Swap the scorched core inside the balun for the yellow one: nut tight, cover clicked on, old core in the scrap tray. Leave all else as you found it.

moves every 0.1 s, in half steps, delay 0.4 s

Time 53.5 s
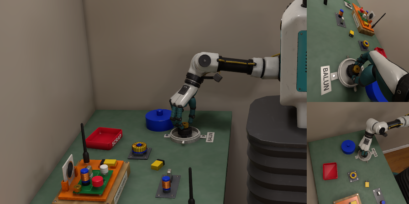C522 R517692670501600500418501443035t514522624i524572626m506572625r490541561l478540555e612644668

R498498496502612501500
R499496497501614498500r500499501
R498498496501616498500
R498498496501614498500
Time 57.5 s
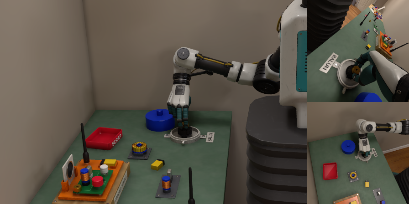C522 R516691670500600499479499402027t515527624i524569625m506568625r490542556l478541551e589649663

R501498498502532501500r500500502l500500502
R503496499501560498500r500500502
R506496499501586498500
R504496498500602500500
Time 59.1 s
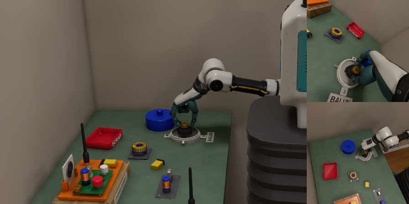C522 R516691669500600499407500536035t515522625i524571625m506571626r490540566l478539559e616660646

R498498496502606497500
R498496496499592497500
R499498497499566497500t500511500i500489501m500489500
R499496497501542498500t500506499i499499500m500497499
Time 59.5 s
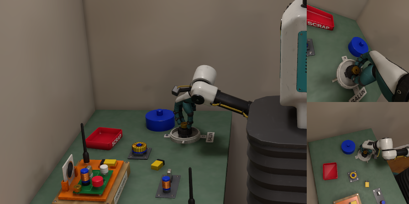C522 R516691669499600499458500591035t515522625i524571625m506571626r490540566l478539559e598670620

R502498497501518498500t500505500i499497500m500496500
R502496497500502500500t501504499i499496499m500497499
R501496498500480500500t501512497i499491498m500493498r500500498l501500499
R501496498500452500500t502520494i499488497m499490496r500500497l501500497
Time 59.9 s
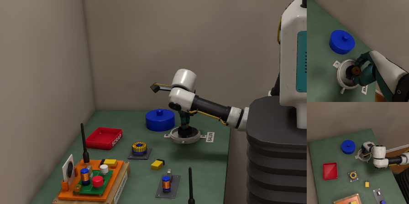C522 R516691669499600500518500598030t515524625i524569626m506569626r490540566l478539559e582668614

R501496498500424500500t501516495i499491498m500493497
R501496498500400500500r500500497l501500497
R503496499500386500500t501516495r500500497
R503496499500378500500t500515496l500500498
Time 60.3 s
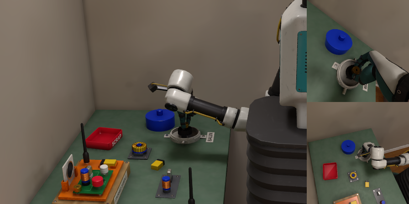C522 R516691669500600500522500597022t515528625i523565625m506564625r490540566l479539559e581668614

R503496499500378500500t500517495i499491497m499493498r500500497l500500498
R501496498499380502500t500519494i499489497m499492497l500500498
R501496498499386502500t500521493m499491497r500501497l500501498
R501496498499388502500i498488496
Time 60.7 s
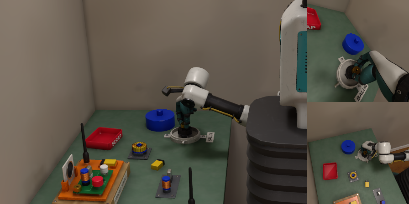C522 R516691669500600500462500593020t516529624i524564626m507563625r491540562l479539555e596670619

R501496498500392500500m500491496l500501499
R500498500498398499500m500490496r499501499l500501499
R500498500498400499500
R501498503498402499500
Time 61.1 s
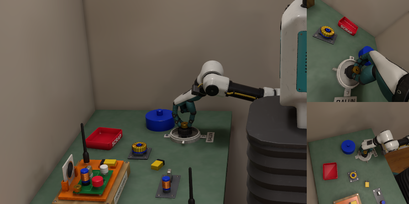C522 R516691669500600500407500538020t515529624i524564626m506563625r491540559l479540553e615661644

R501496503498400499500r500501499l500501499
R500496500498400499500
R500496500498408499500
R500496500498426499500
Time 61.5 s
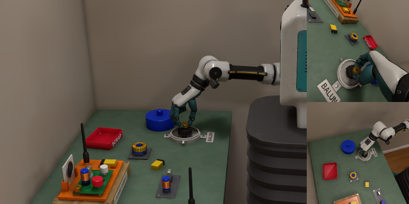C522 R516691669500600501405500470019t514530624i524564625m506564625r490541557l478541552e617646665

R500492500498456499500
R501488498
R503488499t502516495i498490497m500492496r500501499
R503490499t502514496i498491497m500493497
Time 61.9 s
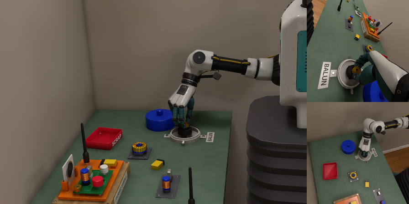C522 R516691669500600500442500418019t514530624i524564625m506564625r490542556l478542551e603646667

R501492498
hold
hold
hold
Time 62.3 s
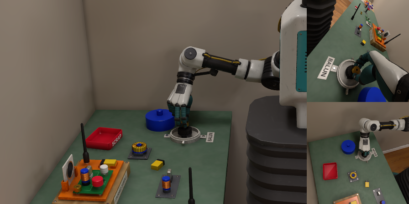C522 R516690670500600499459499409020t514530624i524564625m506564625r490542556l478542551e597647666

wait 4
R495482497502502501500
R488470497502506501500
R465476495500516500500
R441494492500526500500t502516495
